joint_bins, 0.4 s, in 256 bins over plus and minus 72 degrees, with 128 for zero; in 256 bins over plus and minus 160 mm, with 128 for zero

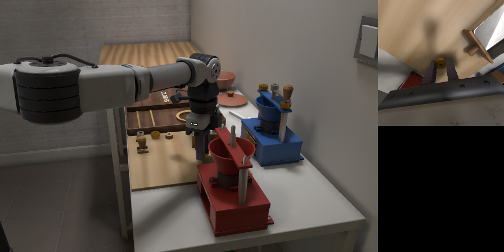R joints 31 92 -97 88 -88 83 -103, 796 120 889, 1 -1 -100, 35 94 0, 23. Torso joints 665. Camera 810 -624 1328, -6 90 -44, 100 6 -1

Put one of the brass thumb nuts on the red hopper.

131 138 138 125 139 139 119 0 128
